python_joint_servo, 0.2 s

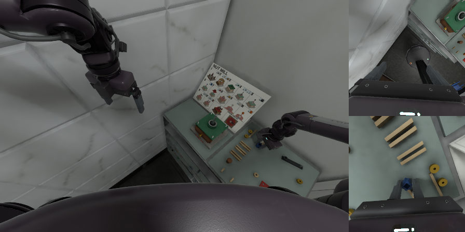R joints 81 73 -126 77 -46 7 -1, 384 -535 37, 0 0 -100, 99 15 0, 27. L joints 150 35 -124 120 -71 43 148, 394 147 440, 0 0 -100, -34 -94 0, 110. Torso joints 883. Base. Camera 128 -6 743, 57 -2 -82, -4 -100 0
right.servo_j([1.417, 1.275, -2.196, 1.336, -0.802, 0.117, -0.024])
right.gripper.move(0.027)
left.servo_j([2.624, 0.615, -2.164, 2.100, -1.240, 0.752, 2.578])
left.gripper.move(0.110)
torso.move(0.883)
base.move(0.000, 0.000, 0.000)

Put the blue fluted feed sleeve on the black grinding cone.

right.servo_j([1.506, 1.338, -2.156, 1.431, -0.925, 0.069, -0.010])
right.gripper.move(0.000)
left.servo_j([2.625, 0.617, -2.164, 2.102, -1.241, 0.752, 2.577])
